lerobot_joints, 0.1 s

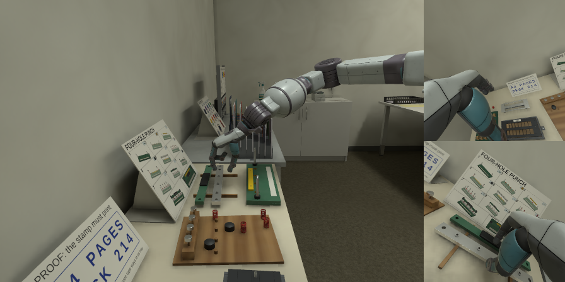R joints 114 74 -106 104 44 -42 62, 759 -476 89, 13 -2 -99, 98 -14 13, 24, tips 21 27 153, 22 88 155, 9 54 93. L joints 137 41 -72 100 76 -103 61, 725 149 589, 0 0 -100, -99 -12 0, 119, tips 22 14 152, 30 -130 154, 6 -130 154. Torso joints 449. Camera 868 541 479, -7 -96 -26, -100 8 -4
{"right_j1.pos": 113.6, "right_j2.pos": 73.7, "right_j3.pos": -106.2, "right_j4.pos": 103.6, "right_j5.pos": 44.0, "right_j6.pos": -42.4, "right_j7.pos": 62.5, "right_grip.pos": 20, "right_thumb_x.pos": 21.5, "right_thumb_y.pos": 27.1, "right_thumb_z.pos": 153.2, "right_index_x.pos": 22.2, "right_index_y.pos": 87.8, "right_index_z.pos": 154.7, "right_middle_x.pos": 8.6, "right_middle_y.pos": 54.4, "right_middle_z.pos": 92.9, "left_j1.pos": 136.6, "left_j2.pos": 40.7, "left_j3.pos": -71.6, "left_j4.pos": 99.5, "left_j5.pos": 76.5, "left_j6.pos": -102.7, "left_j7.pos": 60.7, "left_grip.pos": 100, "left_thumb_x.pos": 21.5, "left_thumb_y.pos": 13.6, "left_thumb_z.pos": 151.9, "left_index_x.pos": 29.9, "left_index_y.pos": -129.6, "left_index_z.pos": 153.6, "left_middle_x.pos": 5.8, "left_middle_y.pos": -130.1, "left_middle_z.pos": 154.5, "t1.pos": 449.1}

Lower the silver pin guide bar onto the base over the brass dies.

{"right_j1.pos": 112.1, "right_j2.pos": 73.1, "right_j3.pos": -105.9, "right_j4.pos": 101.7, "right_j5.pos": 41.6, "right_j6.pos": -41.0, "right_j7.pos": 64.2, "right_grip.pos": 19, "right_thumb_x.pos": 21.4, "right_thumb_y.pos": 28.6, "right_thumb_z.pos": 153.2, "right_index_x.pos": 22.1, "right_index_y.pos": 87.7, "right_index_z.pos": 154.6, "right_middle_x.pos": 8.6, "right_middle_y.pos": 54.0, "right_middle_z.pos": 92.9, "left_j1.pos": 136.6, "left_j2.pos": 40.7, "left_j3.pos": -71.6, "left_j4.pos": 99.5, "left_j5.pos": 76.5, "left_j6.pos": -102.7, "left_j7.pos": 60.7, "left_grip.pos": 100, "left_thumb_x.pos": 21.5, "left_thumb_y.pos": 13.6, "left_thumb_z.pos": 151.9, "left_index_x.pos": 29.9, "left_index_y.pos": -129.6, "left_index_z.pos": 153.6, "left_middle_x.pos": 5.8, "left_middle_y.pos": -130.1, "left_middle_z.pos": 154.5, "t1.pos": 449.1}
